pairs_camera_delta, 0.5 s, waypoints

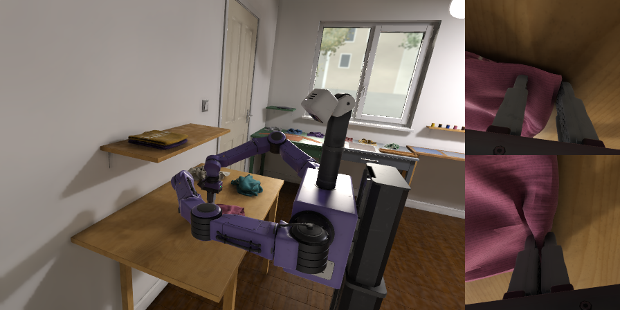R -109 244 1269, -7 95 29, -92 -17 34, 7. L -168 278 1157, 19 81 56, -93 -4 37, 33. Base. Camera 638, 7 -95 -29

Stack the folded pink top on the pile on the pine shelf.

R: position x=-1 y=+1 z=+0 rotation rx=+0.0 ry=-0.1 rz=+0.0 grip=-2 | L: position x=+7 y=+2 z=-3 grip=-9 | base forward=+0 left=+0 turn_left=+0.0
